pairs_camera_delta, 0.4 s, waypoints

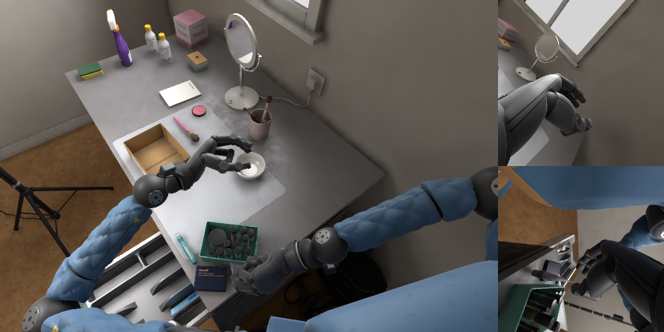R -7 248 687, -61 3 79, -59 66 -48, 28, tips 16 24 124, 26 69 125, 6 69 125, -13 40 67. L -10 -24 664, 99 10 11, -3 84 -54, 33, tips 17 -22 124, 26 -72 125, 6 -72 125, -13 -40 67. Camera 847, 2 -58 -82

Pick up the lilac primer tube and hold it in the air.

R: position x=+1 y=+3 z=+3 rotation rx=-0.1 ry=+0.1 rz=+0.1 grip=+1 thumb thumb_x=+0 thumb_y=+0 thumb_z=+0 index index_x=+0 index_y=+0 index_z=+0 middle middle_x=+0 middle_y=+0 middle_z=+0 ring ring_x=+0 ring_y=+0 ring_z=+0 | L: position x=-2 y=+0 z=+1 rotation rx=+2.3 ry=-1.6 rz=+0.6 grip=+1 thumb thumb_x=+0 thumb_y=+1 thumb_z=+1 index index_x=+0 index_y=+0 index_z=+0 middle middle_x=+0 middle_y=+0 middle_z=+0 ring ring_x=+0 ring_y=+0 ring_z=+0
